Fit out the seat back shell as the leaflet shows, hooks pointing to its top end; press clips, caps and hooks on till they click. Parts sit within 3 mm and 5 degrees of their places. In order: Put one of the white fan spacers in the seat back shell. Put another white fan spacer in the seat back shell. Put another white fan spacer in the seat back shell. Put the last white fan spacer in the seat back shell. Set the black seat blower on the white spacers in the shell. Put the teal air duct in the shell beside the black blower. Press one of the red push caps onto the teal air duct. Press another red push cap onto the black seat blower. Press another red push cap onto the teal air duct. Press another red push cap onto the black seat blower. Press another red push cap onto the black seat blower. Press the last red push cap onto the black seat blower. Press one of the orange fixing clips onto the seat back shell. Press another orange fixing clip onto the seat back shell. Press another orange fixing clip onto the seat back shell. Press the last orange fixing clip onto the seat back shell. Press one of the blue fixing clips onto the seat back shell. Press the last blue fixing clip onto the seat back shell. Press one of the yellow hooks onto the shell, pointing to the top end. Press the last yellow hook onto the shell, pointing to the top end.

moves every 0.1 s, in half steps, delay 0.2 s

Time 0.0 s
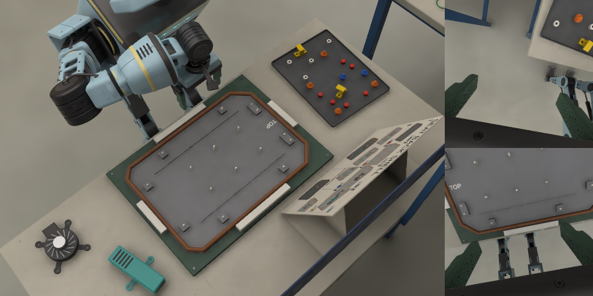C561 R475795455500600500426500433110e405754424 L575802587499600500426499433110e524764643

hold
R500492500e512520489 L500494500
R499476502498500499500e530542477 L499478502e501482503
R500462500e539544478 L500462500498500499500e499470504
R500454500e539534488 L500454500e502464504
R500458500e537524496 L500456500e505464503
R501470498e521506502 L500468500e508468503
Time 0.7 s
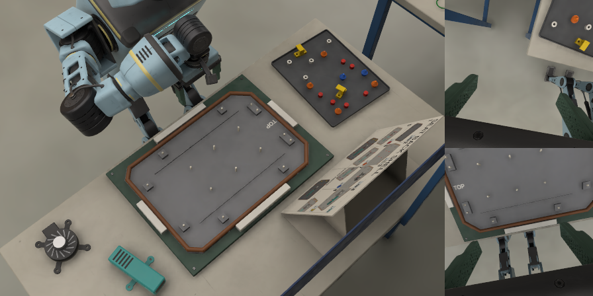C561 R475788455501600500426500433110e410760420 L575796587500600499426499433110e524760643

R501490498501500503500 L501488498502500501500
R501502498
hold
hold
hold
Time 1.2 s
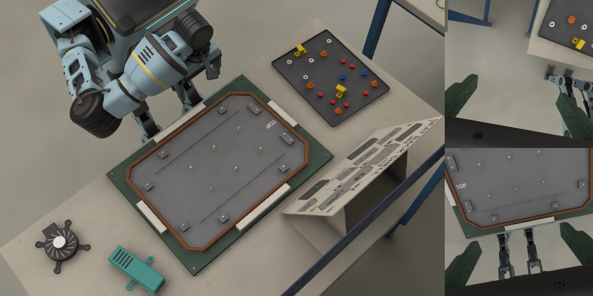C561 R475784455499600501426500433110e415763420 L575791587499600500426499433110e526754644

R500500500
L500502500
L501506498499500502500
L499514494498498503500e506512502
L498522492495498504500e509522504
L496530488494498506500e511530505
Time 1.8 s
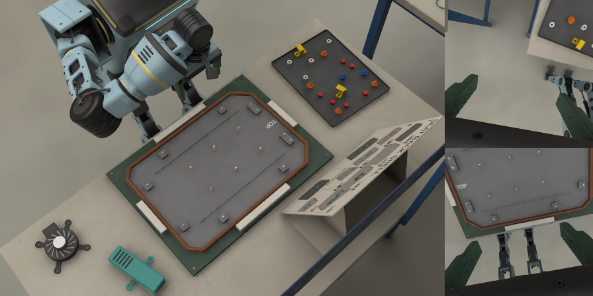C561 R475783455499600500426500433110e415763420 L575791587499600499426499433110e526754644

L494538484494498506500e515536503
L492544476493498507500e519542501
L491546467492498509500e524548497
L487548458492500509500e527548492
L484548448492502509500e532550485
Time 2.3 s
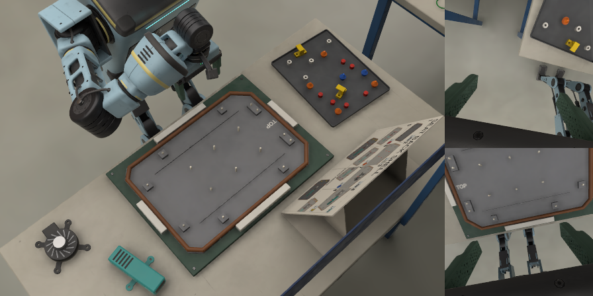C561 R475783455499600500426500433110e414762420 L573800583494600494428491431110e529763644

L480546441494504508500e536550478
L475544433494506508500e537544474
L472540426496508507500e541542467
L467534423497510505500e543536461
L464528421496510502500e542528456
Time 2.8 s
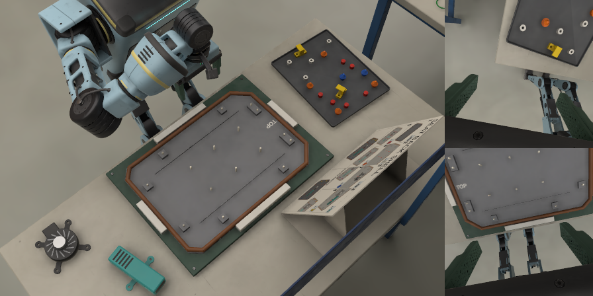C561 R475783455499600500426500433110e415763420 L568813568485598488427481434110e538776640

L463522422500512500500e541524450
L461516426501512498500
L460510430502512497500
L460508437503512495500e536504442
L463502444504512491500e529472450
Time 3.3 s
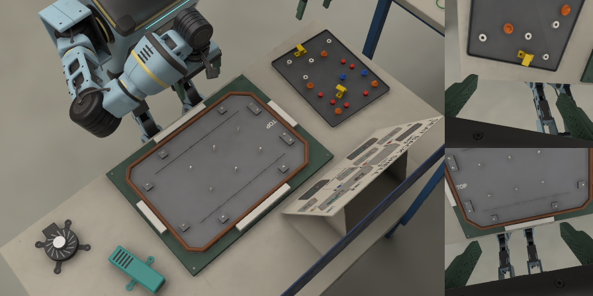C561 R475783455500600500426500433110e414762420 L559820547483598488421479442110e550784627

L461498450505512489500e525456452
L463498454506512487500e522456450
L470500466506510487500e517468456
L479500474505506489500e513474463
Re499502502 L483500482504506491500e508476470
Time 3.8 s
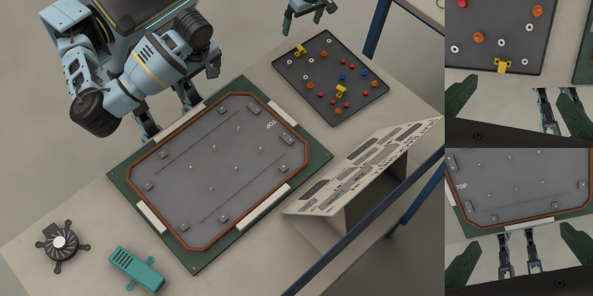C561 R475783455499600500426500433110e414762420 L549821533490599495414488450110e557779612

L487496487504504491500e505478474
L489498491504504493500e503480481
L493498493503502495500e503486485
L495498497e500488493
Le500496500
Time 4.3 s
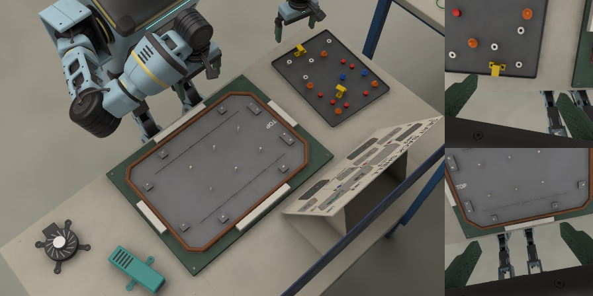C561 R475783455499600500426500433110e414762420 L544821528499600500411498454110e559772604

L500500500
hold
hold
R487508491500502500500e480498494 L500514500500500500460
R472518481500506500500e451492487 L500532500498500499460
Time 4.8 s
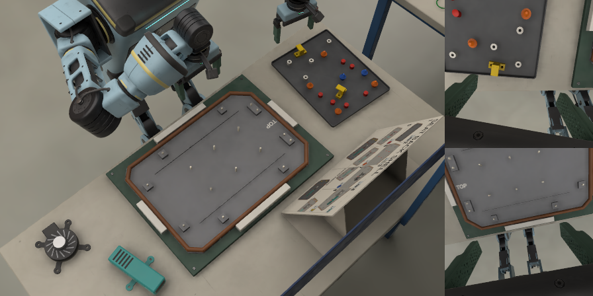C561 R475783455499600500426500433110e414762420 L544820528500600500411500454110e559771603

R453530466501512498500e422484484 L500558500498500499460
R437538453501518498500e397482484 L501576498500500500460
R427548444500520500500e384490487 L501588498501500498460
R424550442500520500500e391510490 L499584497501500498470
R421552442500520500500e397534492 L498564499
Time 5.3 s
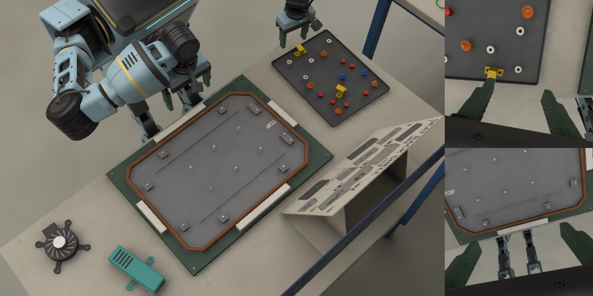C561 R466789448500600500421500439110e399760417 L544832528500600500411500454059e560775604

R419554441500520500500e400540498 L500544500
R419554441500518500500 L502522501
R421550442500518500500
R421552442500520500500
R422552441500520500500
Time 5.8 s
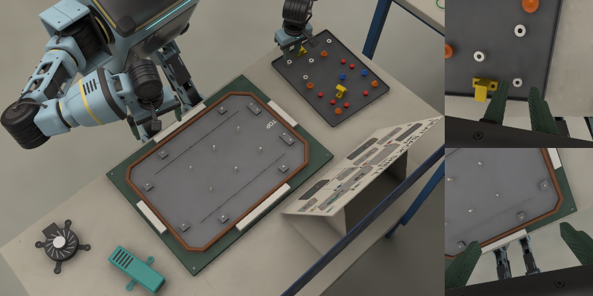C561 R444803432501600500411501455110e370767416 L544847528500600500411500454029e561780602

R422552441499520502500
R422552441499518502500
R424548444500514500500
R431544449500508500500
R449534461500504500500
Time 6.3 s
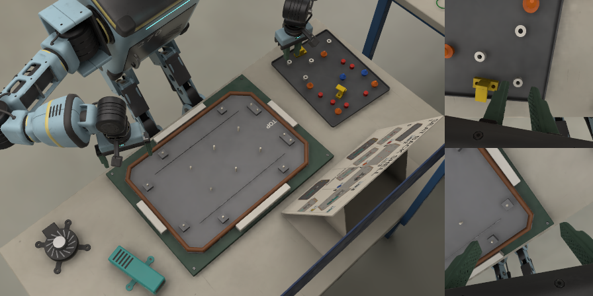C561 R423818415500600500404500472110e347778423 L544847528500600500411500454029e561780602

R466522475
R484510487
hold
R500500500
R500500500
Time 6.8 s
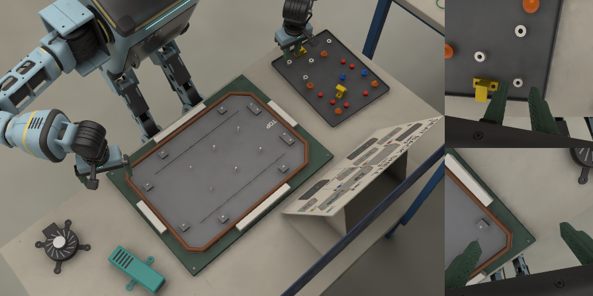C561 R411825406501600500403501475110e337782429 L544847528500600500411500454029e561780602

L500502500
L499512502
L497524505499500502500
L496536507
L497542508
L498538506
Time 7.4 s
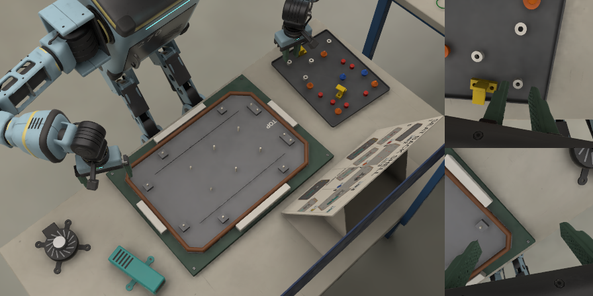C561 R411826406501600500403501475110e337782429 L543850528500600500411500454029e561781602

L499526502500500500472
L500516500
L501508498
hold
hold
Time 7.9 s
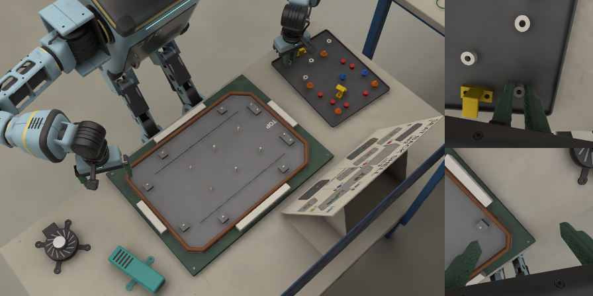C561 R411825406501600500403501475110e337782429 L543858529500600500411500454015e561784602

hold
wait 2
L500482500
L497456498
L484438484e503472485
L467434466e508466462
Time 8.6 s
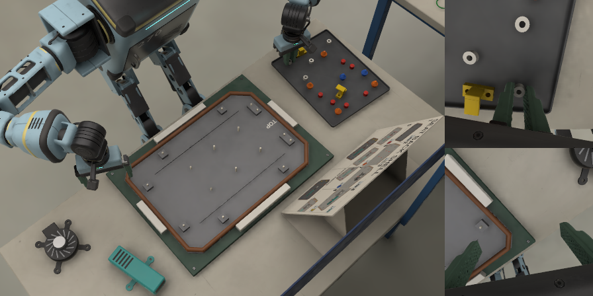C561 R411826406500600500403501475110e337782429 L543855529500600500411500454015e561784603

L447448446e513470430
L434470429e514476404
L429490423500500500500e510486391
L426492419e500488385
L425498421e491488383
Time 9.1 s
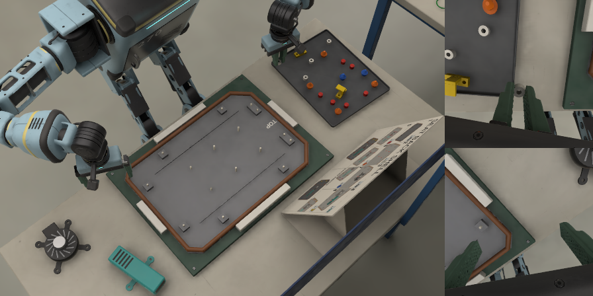C561 R411826406500600500403500475110e337782429 L533843519500600500411500454015e563777589

L426500419
L426502419
L424502420
L425500421e461500397
L429500423e455494405
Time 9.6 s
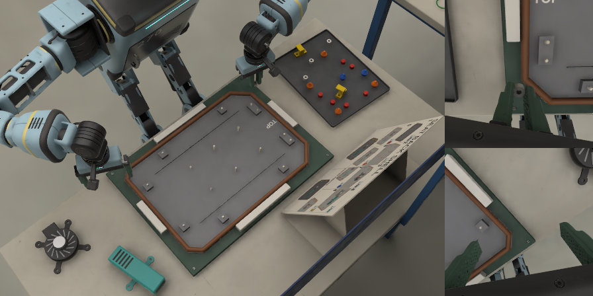C561 R411826406500600500403500475110e337781429 L511842495500600500411500454015e560774557

L432498426
L439498433
L453502452
L469502467
L484500484
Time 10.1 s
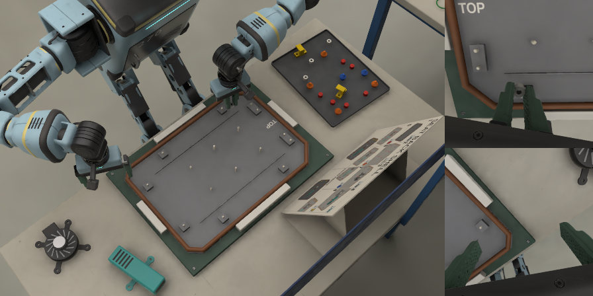C561 R411825406501600500403501475110e337782429 L493842475500600500411501454015e547774531

L496500495
hold
hold
hold
B502496500
B507488500
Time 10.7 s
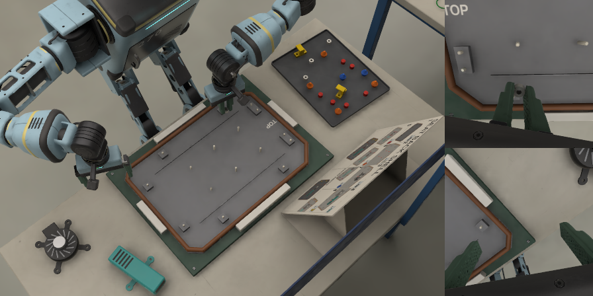C561 R411826406501600500403501475110e337782429 L490842472500600500411500454015e544775527

B512480500
B515474500
B517470500
B518468500
B518469500
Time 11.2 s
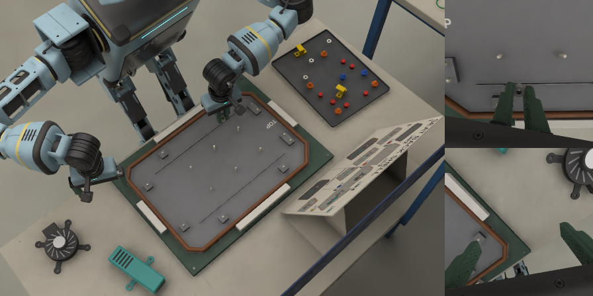C561 R408826396500600500403501475110e334782421 L487842462500600500411500454015e541775519

B517473500
B513478500
B509484499
B504492500
hold
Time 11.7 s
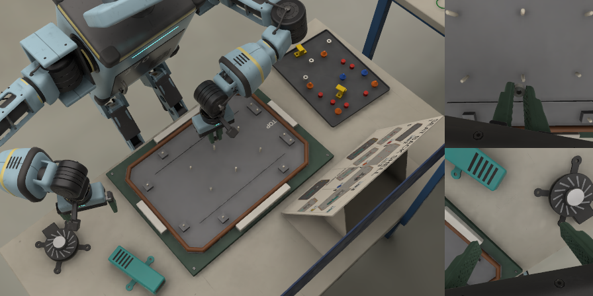C561 R402826379501600501403501475110e329782404 L482842446500600500411500454015e536775501

hold
hold
hold
hold
hold
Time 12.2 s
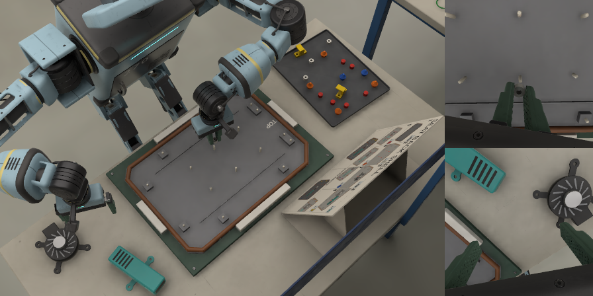C561 R402825379501600500403501475110e328782402 L481842445500600500411500454015e535775500

hold
L499512502
L496524502502500501500
L496530502
L500528500
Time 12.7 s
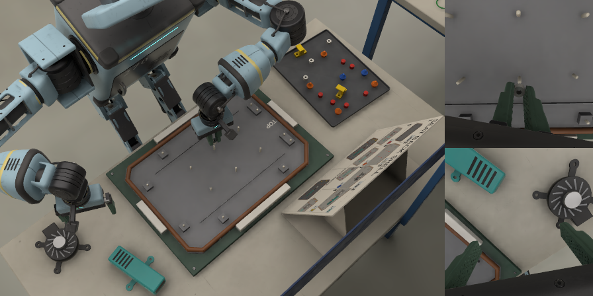C561 R402825379501600500403501475110e328782402 L481843445500600500411500454015e535776499

L500522500
L500516500
L500516500
L500522500
L500524500
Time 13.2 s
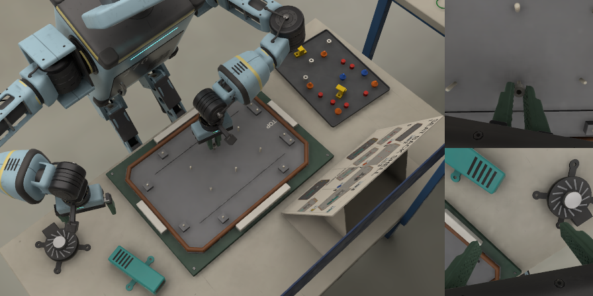C561 R402826379501600500403501475110e328782401 L480850445500600500411500454015e535780499

L500522500
hold
L500504500
hold
hold
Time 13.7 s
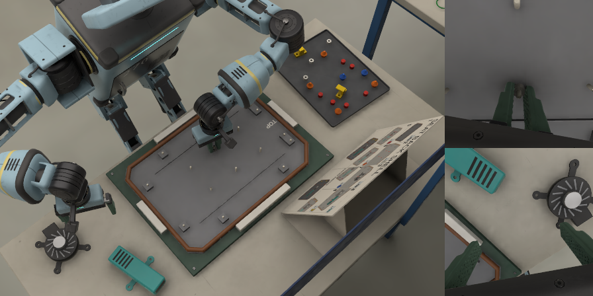C561 R402825379501600500403501475110e328782401 L480855445500600500411500454015e534783498

L500500500500500500513
hold
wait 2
L500488500
L500466500
L514450512e514466519
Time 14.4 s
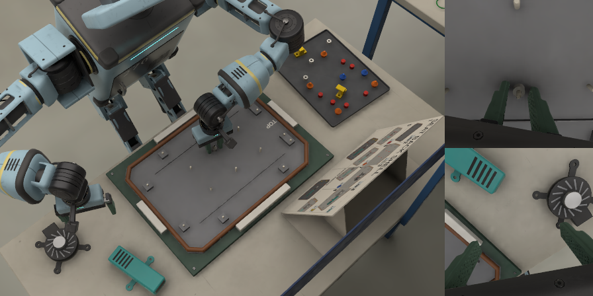C561 R402826379501600500403501475110e328782401 L480855445500600500411500454028e534783498

L537450532e532464543
L557462552e544474563
L569478566e554486584
L576490570e550490591
L580496571
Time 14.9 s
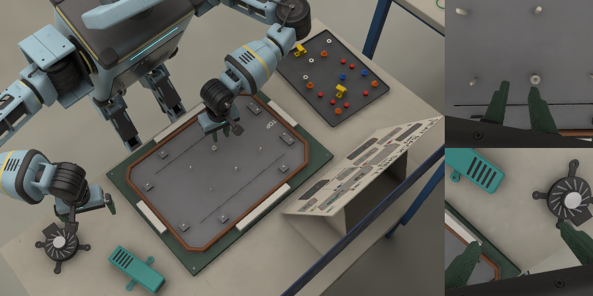C561 R402826379501600500403501475110e328782401 L487844452500600500411500454028e540776506

L579500572
L579502572
L579502572
L579500572e517502608
L579500572e508500607
